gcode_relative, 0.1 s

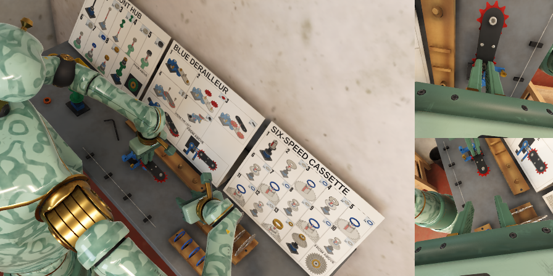R 367 -236 170, 15 69 -71, 98 -21 1, 38. L 406 -18 74, 0 1 -100, -100 6 0, 8. Base. Camera -140 -610 1314, 49 34 -80, 71 -69 14

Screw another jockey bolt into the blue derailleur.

T2 G91 G1 X0.0 Y0.0 Z0.0 A0.1 B-0.1 C12.4 S18.5
